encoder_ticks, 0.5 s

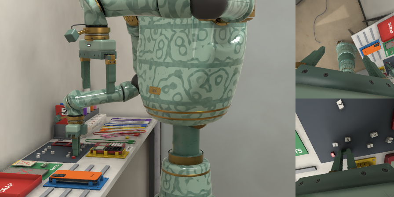R joints -18 13 19 99 49 -100 61, 224 -409 18, 0 0 -100, -73 -69 0, 13. L joints 90 34 -89 102 124 -109 103, 441 135 360, 0 0 -100, 0 -100 0, 110. Torso joints 500. Base. Camera 1001 1070 503, -60 -78 -16, -79 61 0
1841,2196,2263,3172,2608,906,2747,13,3070,2432,1031,3205,3454,804,3222,110,500,0,0,2048

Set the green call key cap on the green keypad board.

1791,2172,2288,3305,2658,796,2809,9,3070,2433,1031,3207,3454,804,3223,110,500,0,0,2048
